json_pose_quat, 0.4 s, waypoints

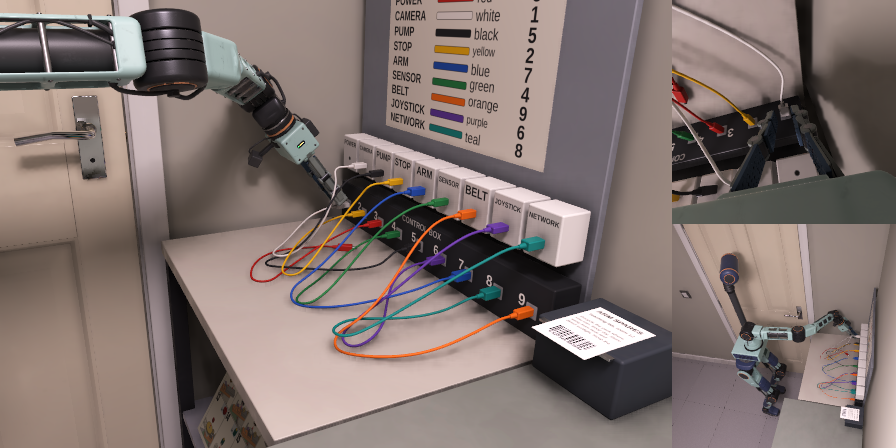R 763 299 69, 62 0 -79, 0 100 0, 26. Base. Camera 249 -744 405, 42 84 -33, 90 -44 1
{"arm": {"position": [0.763, 0.299, 0.069], "rotation": [0.327, 0.000, 0.945, 0.002], "gripper": 0.026}, "base": [0.000, 0.000, 0.000]}

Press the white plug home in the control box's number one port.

{"arm": {"position": [0.768, 0.299, 0.059], "rotation": [0.328, -0.001, 0.945, 0.003]}}
